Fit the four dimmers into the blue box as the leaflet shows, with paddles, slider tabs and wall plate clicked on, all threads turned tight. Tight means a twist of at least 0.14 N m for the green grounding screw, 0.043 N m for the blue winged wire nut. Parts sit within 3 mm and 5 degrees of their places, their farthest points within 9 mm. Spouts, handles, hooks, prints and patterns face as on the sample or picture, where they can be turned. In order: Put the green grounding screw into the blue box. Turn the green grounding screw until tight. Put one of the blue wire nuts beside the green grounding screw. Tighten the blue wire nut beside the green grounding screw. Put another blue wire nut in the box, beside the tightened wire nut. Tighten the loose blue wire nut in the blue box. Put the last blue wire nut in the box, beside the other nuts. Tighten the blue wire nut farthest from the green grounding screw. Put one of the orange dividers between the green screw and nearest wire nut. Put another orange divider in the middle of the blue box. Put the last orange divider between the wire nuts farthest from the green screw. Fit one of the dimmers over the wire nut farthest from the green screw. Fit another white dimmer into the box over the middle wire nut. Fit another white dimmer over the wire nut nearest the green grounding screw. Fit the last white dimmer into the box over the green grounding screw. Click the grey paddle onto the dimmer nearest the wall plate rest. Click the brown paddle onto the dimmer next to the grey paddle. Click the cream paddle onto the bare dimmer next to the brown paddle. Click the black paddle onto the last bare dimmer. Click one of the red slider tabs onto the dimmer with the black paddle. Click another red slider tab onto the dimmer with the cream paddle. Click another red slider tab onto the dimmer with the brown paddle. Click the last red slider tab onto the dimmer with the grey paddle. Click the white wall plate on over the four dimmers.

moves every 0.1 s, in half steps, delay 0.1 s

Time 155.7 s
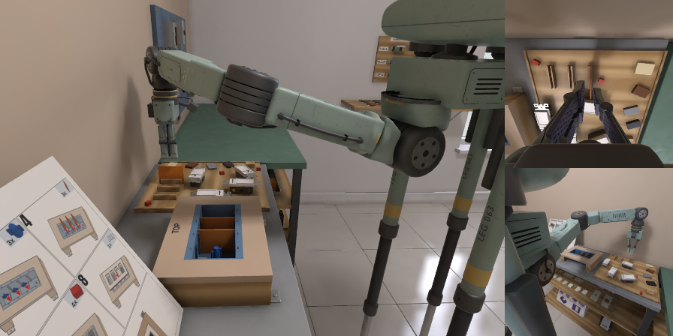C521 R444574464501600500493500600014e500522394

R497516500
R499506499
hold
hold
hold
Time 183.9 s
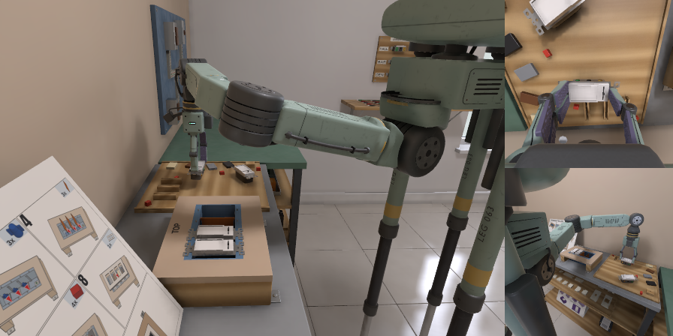C521 R463578462500600500503500400066e502526381

R536458383500424500500e563472401
R538462379500418497500
R538468381500416497500
R538472379499414499500
R539476377499414499500
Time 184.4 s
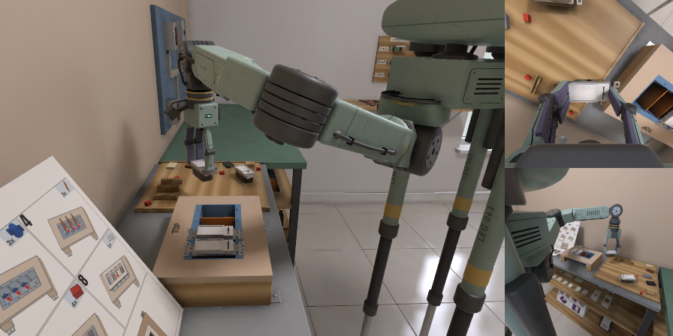C521 R473567431499600501569501428066e524516353

R536478377500416497500
R538482373500418497500
R538488379499424499500e604488443
R535500390499436499500
R527510414499454499500
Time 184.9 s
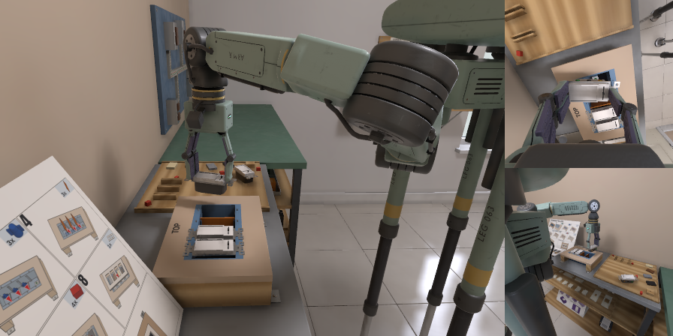C521 R483563400499600500600501491066e550512337

R515522446500474500500
R506526475500490500500
R501522493
R500512500
R500504500
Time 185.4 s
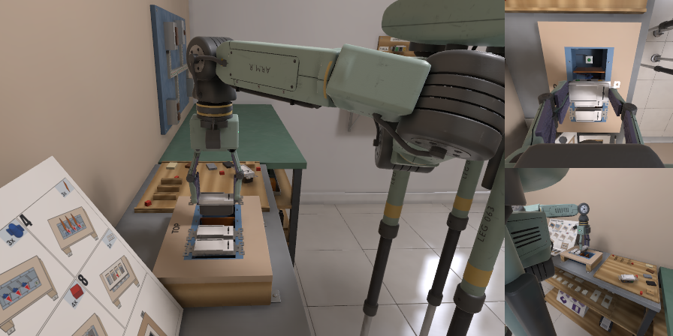C521 R486567390500600500600500507066e556514334

hold
R500500500
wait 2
R500512500
R500526500
R500540500
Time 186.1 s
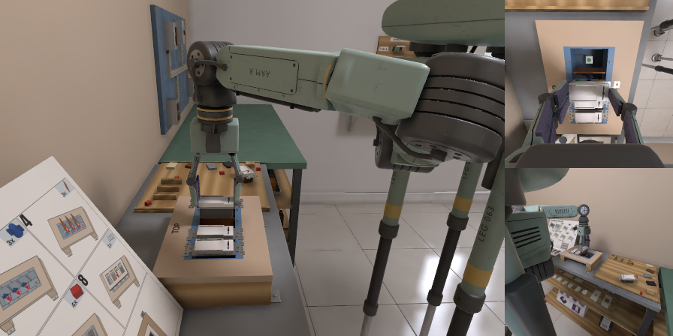C521 R486569390500600500600500507066e556514334

R500544500
R500536500
R500526500
R500514500
R500504500
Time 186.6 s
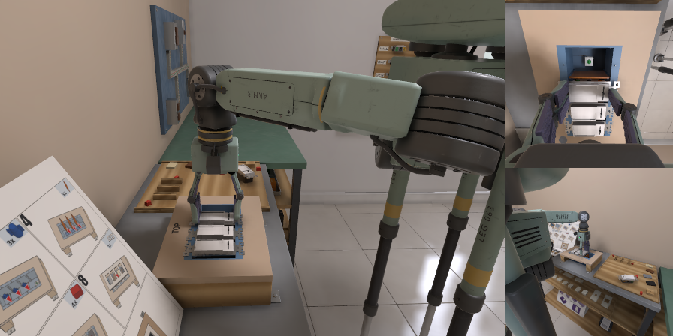C521 R486579390500600500600500507066e555518332

hold
hold
R500500500
R500502500500500500510
hold
hold
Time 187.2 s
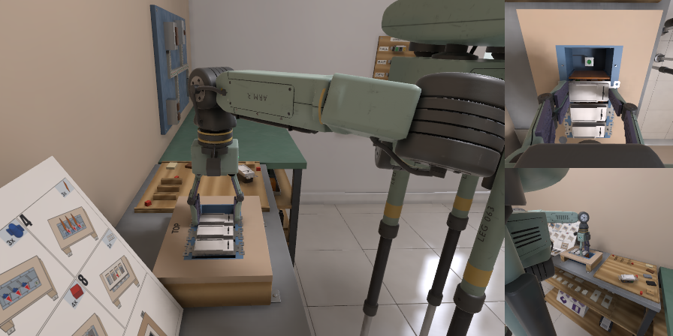C521 R486579390500600500600500507069e555518332

hold
R500498500
R500482500
R500466506500504500503
R503460528500512500500
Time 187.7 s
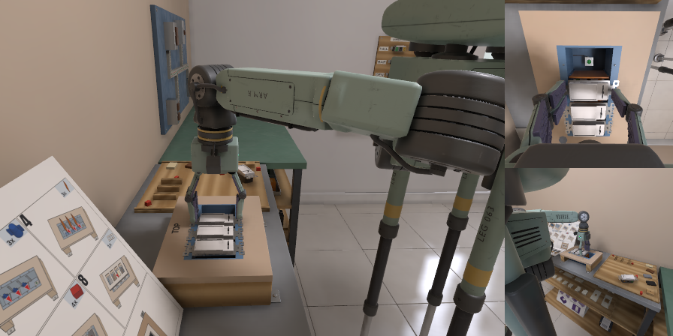C521 R486575390500600500600500506076e556517333

R508464557500522500500e469490517
R512472592499532499500
R515478617500542500500
R517486629500548500500e419490549
R516492630500550500500e401522553
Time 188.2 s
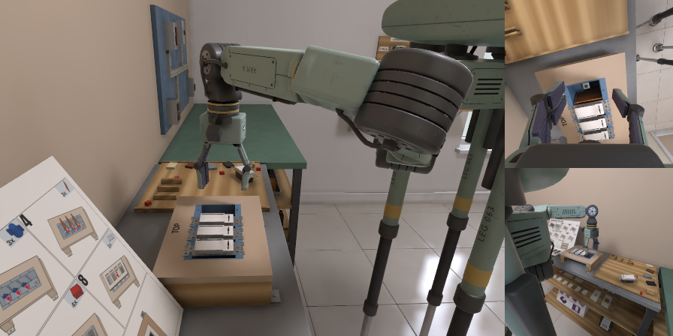C521 R489569414500600500597500476079e542513341

R517496632501552499500e393528563
R516500633501552499500e400516576
R516502630500550500500e413498586
R517508632501550501500e417500596
R517512632503550500500e424502600
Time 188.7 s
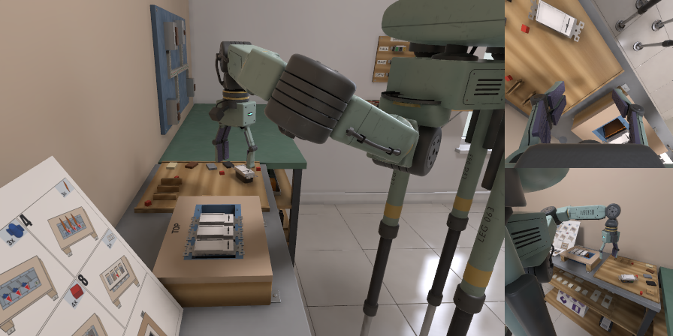C521 R493569448500600499576500436079e517516361

R517518629501546499500e430508606
R515524617500540500500
R511530599501532501500
R507534561503518500500
R501534527503506500500
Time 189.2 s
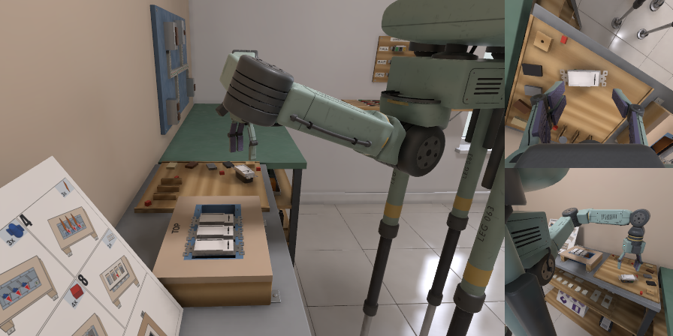C521 R497574474500600499553499415079e504517383

R499526504
R500514500
hold
hold
hold
hold
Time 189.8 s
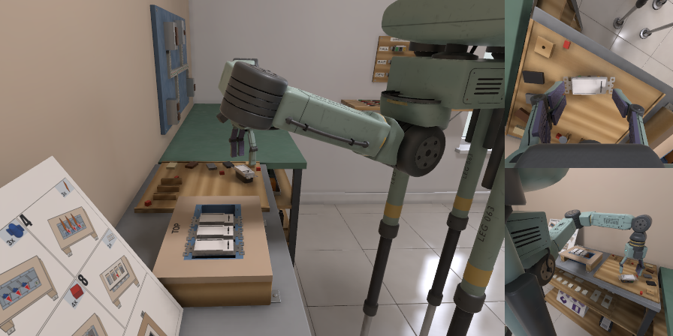C521 R497579475500600500552500415079e503520385

hold
R499512499
R499524499
R499534499
R500530500
R500522500
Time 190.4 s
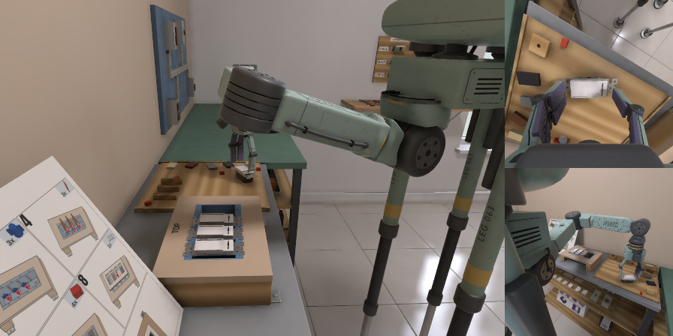C521 R496584475500600500552500415079e502522385

R503512500500500500482
R500506500
R500504500
hold
hold
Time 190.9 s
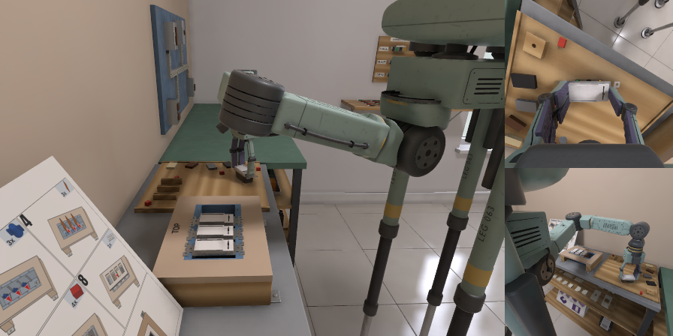C521 R497586475500600500552500415066e502523385

R499484493500496500500
R497468480500490500500
R492454449500476500500e524482453
R486448418500464500500
R481448392500454500500
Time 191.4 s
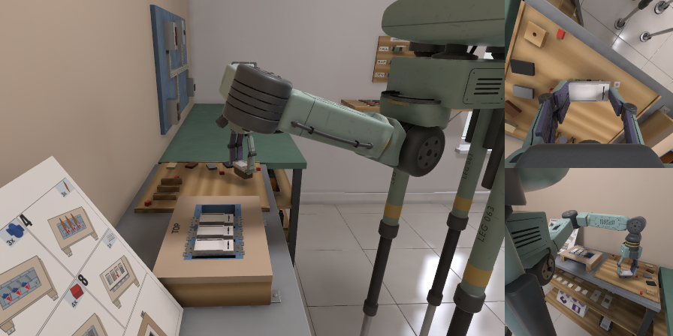C521 R495579468500600500562500421066e504520381

R482454382500448500500
R481460378499444499500
R481464375499442499500e578486411
R480466374499442499500e583492416
R480470371499442501500e584492428
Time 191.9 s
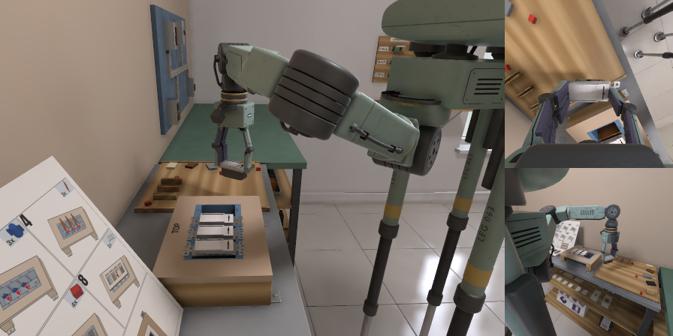C521 R491568438500600501591500459066e522515356

R480474371497446500500
R480480371499448499500
R482490385499456499500
R485502405500466500500
R489516441499482501500
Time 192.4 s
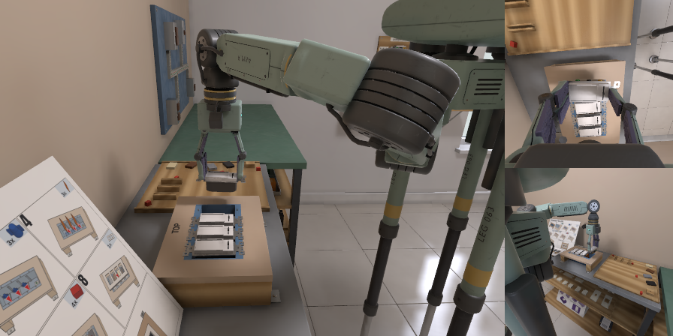C521 R486564405500600501600500504066e546514338

R495526475
R499524496
R500514500
R500504500500500500500
hold
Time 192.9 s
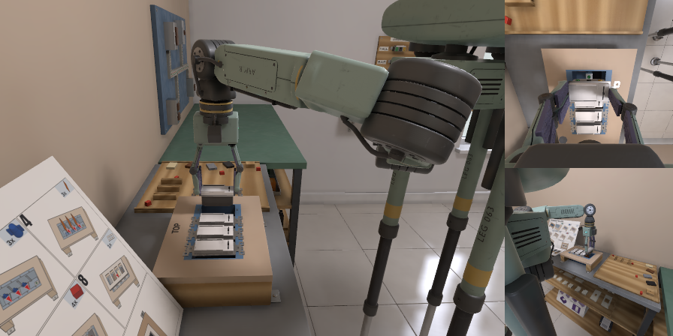C521 R485568401500600500600500507066e548516337

hold
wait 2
R500512500
R500526500e493520496
R501540501e492526494
R499544501e494520494
